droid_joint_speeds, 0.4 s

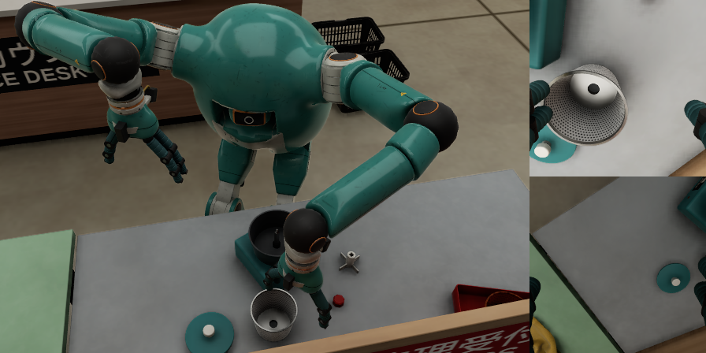R joints 154 59 -88 89 123 -100 -25, 493 -92 1030, 0 0 -100, 0 100 0, 126, tips 0 -75 146, 12 74 147, -12 74 147. L joints 138 69 -107 88 -69 77 104, 588 240 830, 1 0 -100, 45 89 0, 112, tips 0 66 146, 12 -64 147, -12 -64 147. Torso joints 310. Base. Camera 1041 297 1696, -65 -18 -74, -26 96 0

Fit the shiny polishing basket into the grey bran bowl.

[0.00, 0.00, 0.00, 0.00, 0.00, 0.00, 0.00, 0.00, 0.000, 0.000, 0.000, 0.000, 0.000, 0.000, 0.000, 0.000, 0.000, -0.02, -0.27, 0.06, -0.17, 0.04, 0.01, 0.17, 0.10, 0.000, 0.000, 0.000, 0.000, 0.000, 0.000, 0.000, 0.000, 0.000, 0.000, 0.000, 0.000, 0.000]
